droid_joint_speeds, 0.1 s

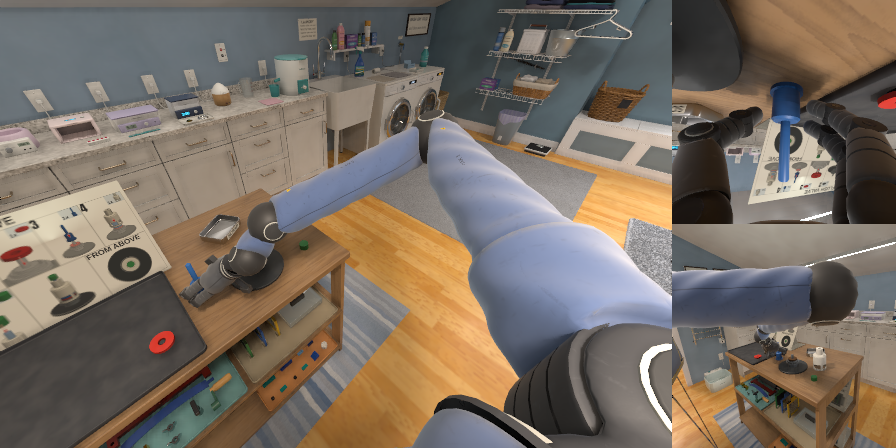R joints 90 31 -109 124 -32 -41 28, 702 113 832, 53 52 -67, -70 71 1, 56, tips 0 -40 177, 15 39 178, -15 39 178. Torso joints 606. Camera 134 -40 1431, 69 -32 -65, -42 -91 0

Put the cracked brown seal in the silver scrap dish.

[0.11, 0.11, -0.03, 0.27, -0.07, -0.22, 0.28, 0.57, 0.000, -0.020, 0.000, 0.000, 0.010, 0.000, 0.000, 0.010, 0.000, 0.009]
